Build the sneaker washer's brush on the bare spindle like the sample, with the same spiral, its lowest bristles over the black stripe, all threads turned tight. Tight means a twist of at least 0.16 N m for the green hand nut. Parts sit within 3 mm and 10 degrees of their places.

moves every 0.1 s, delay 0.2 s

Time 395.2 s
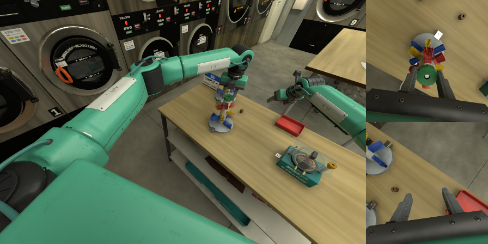C549 R626631398501584554600500499062e626577275 L554615385500600500582500443039e466564351

L498499498501554500500
L498499498501555500500
L498499498501555500500
L499499498501555500500
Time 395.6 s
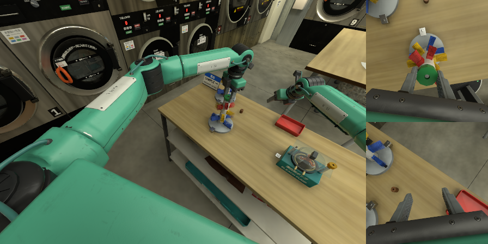C549 R626631398501584554600500499062e626577275 L554615385500600500517500401038e466563351

L499499498501555500500
L499499498500555500500
L498499498500555500500
L498499498500555499500
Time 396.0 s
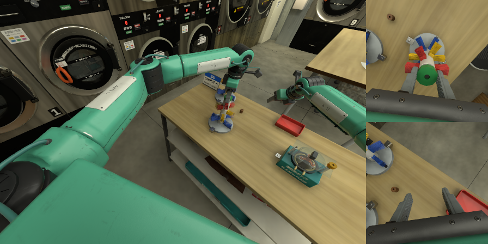C549 R626631398501584554600500499062e626577275 L554616385500600500435500424038e466562351

L498499498500554500500
L498499498501554500500
L499499498500555499500
L499499498500555500500
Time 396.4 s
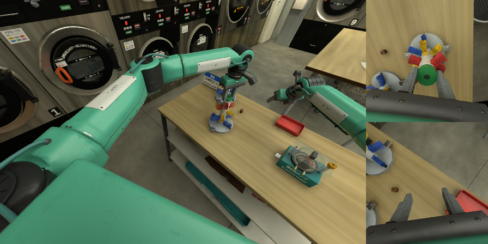C549 R626631398501584554600500499062e626577275 L554616385500600500400500492038e466562351

L499499498500555500500
L499499498500555500500
L499499498500555500500
L499499498500543499500
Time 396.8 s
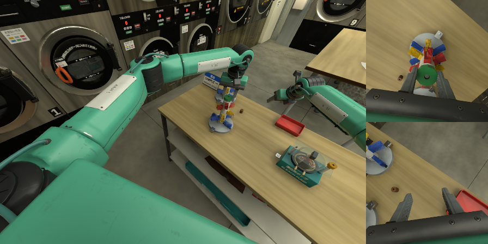C549 R626631398501584554600500499062e626577275 L554616385499600500418500557038e466561351

L499499498500522499500
hold
L499499498500501500500
hold
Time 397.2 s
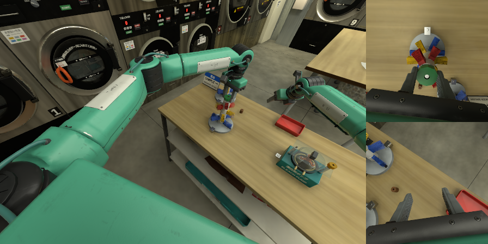C549 R626631398501584554600500499062e626577275 L554616385500600500446500584038e466561351

hold
L499499498500499500513
hold
hold
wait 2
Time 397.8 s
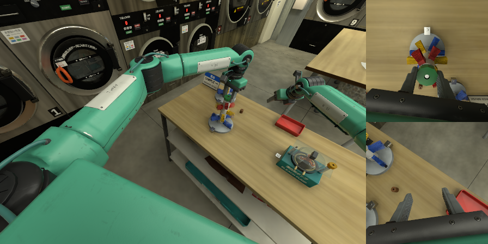C549 R626631398501584554600500499062e626577275 L554616385500600500447500585039e466561351

hold
L498499500500488500500
L498499499500467500500
L499499499500452500500
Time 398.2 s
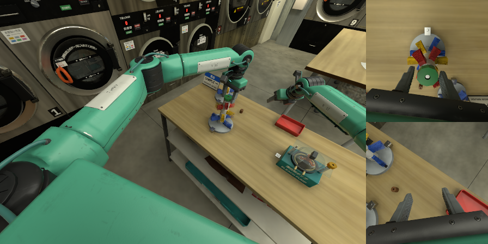C549 R626631399501584554600500499062e626577275 L554616385500600500445500584051e466561351

L499499499500446500500
L499499499500445500500
L499499499500445499500
L499499499500446499500
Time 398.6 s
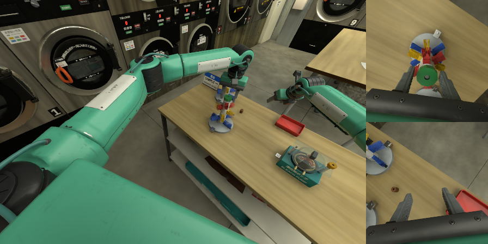C549 R626631399501584554600500499062e626577275 L554616385499600500405499531051e466562351

L499499499499446500500
L499499499499445500500
L499499499500445500500
L498499499500445500500
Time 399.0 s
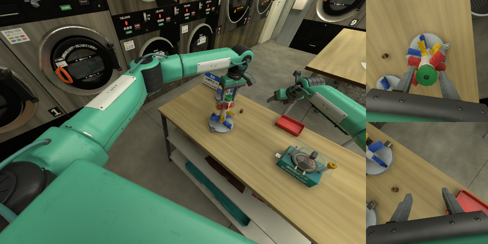C549 R626631399501584554600500499062e626577275 L554616385500600499411500455051e467562351

L498498499500446500500
L499499499500446500500
L499499499500445500500
L499499499500445499500
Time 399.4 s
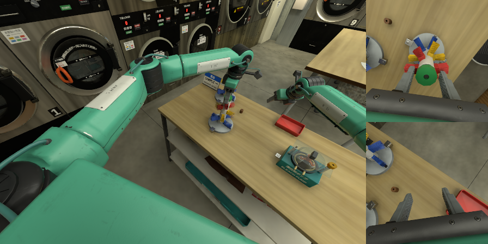C549 R626631399501584554600500499062e626577275 L554616385500600500478500402051e466562351

L499499499500445499500
L499499499499445500500
L499499499499445500500e505508498
L499499499500446500500
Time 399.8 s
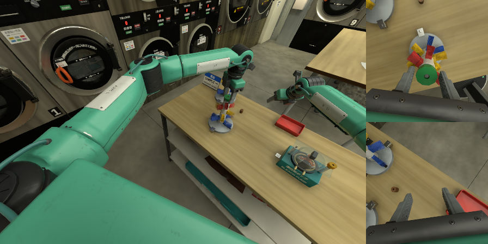C549 R626631399501584554600500499062e626577275 L554616385500600500545500411051e466563351

L498500499500446500500
L499498499500445500500
L499498499499445500500
L499499499499445500500
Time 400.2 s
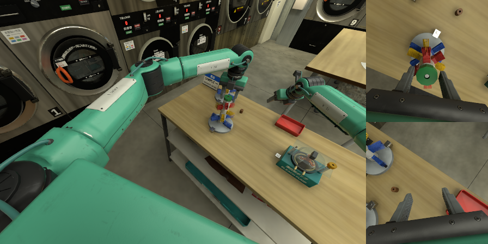C549 R626631399501584554600500499062e626577275 L554616385500600500595500469051e466565351

L499500499500446500500
L499499499500446500500
L499499499500445500500
L498499499499445500500
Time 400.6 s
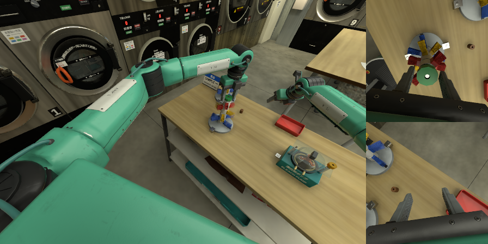C549 R626631399501584554600500499062e626577275 L554616385500600500585500553051e466566351

L498499499499445500500
L498499499500457500500
L499499499500478500500
hold
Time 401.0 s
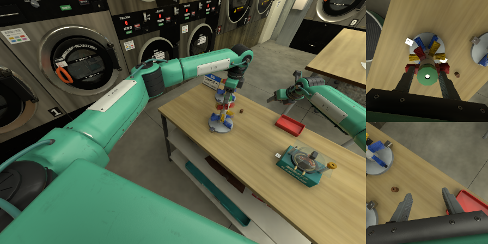C549 R626631399501584554600500499062e626577275 L554616385500600500532500595051e466567351

hold
hold
L499499499500500500460
L499499499500500500460
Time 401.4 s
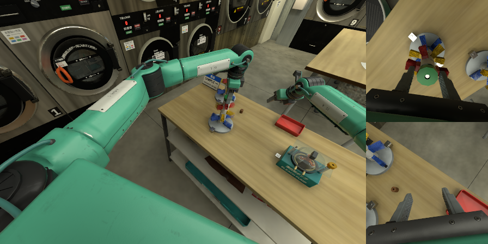C549 R626631399501584554600500499062e626577275 L554616385500600500522500598051e466567351

L499499499500500500460
L498499498500500500490
L498499498500512500490
L498499498500533500490
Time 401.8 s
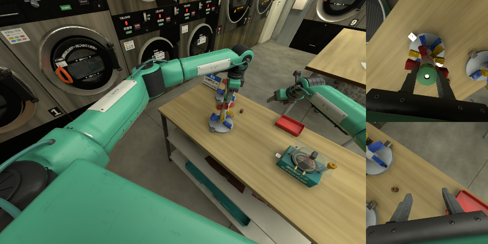C549 R626631399501584554600500499062e626577275 L554616385500600500521500598038e467567351

L498499498500549500500
L498499498501554500500
L498499498501555500500
L498499498501556500500
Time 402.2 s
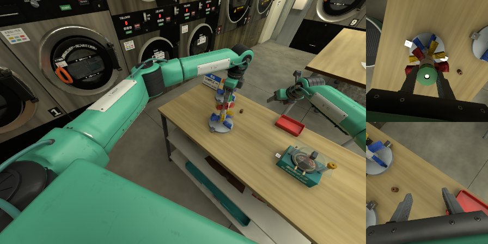C549 R626631398501584554600500499062e626577275 L554616385500600500572500570038e466566351

L499499498501556500500
L499499498501555500500
L499499498501555499500
L499499498501556499500
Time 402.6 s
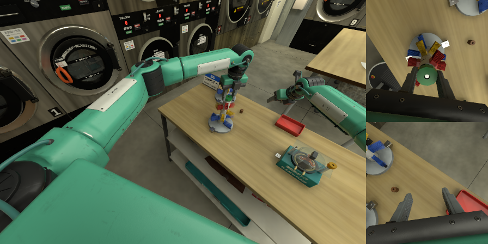C549 R626631398501584554600500499062e626577275 L554616385500600500599500489038e467565351

L498499498501556500500
L499499498500556500500
L499499498500555500500
L499499498501555499500
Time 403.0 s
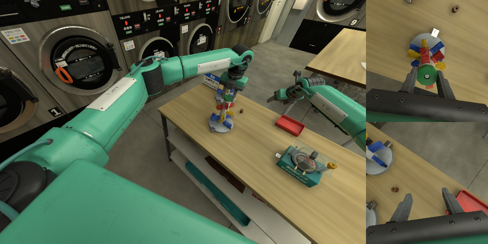C549 R626631398501584554600500499062e626577275 L554616385500600500569500428038e466564351

L499499498500555499500
L499499498501555500500
L499499498501555500500
L499499498501556500500
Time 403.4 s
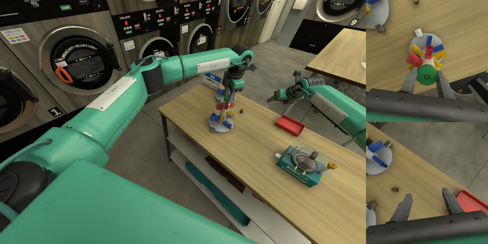C549 R626631398501584554600500499062e626577275 L554616385500600500499500400038e466563351

L499499498501556500500
L499499498501555499500
L499499498501555499500
L499499498501555499500
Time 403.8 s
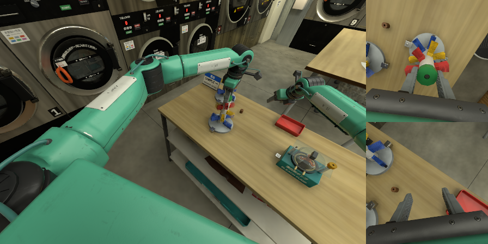C549 R626631398501584554600500499062e626577275 L554616385500600500428499431038e466563351

L499499498501555499500
L499499498501555499500
L499499498500555499500
L499499498500555499500
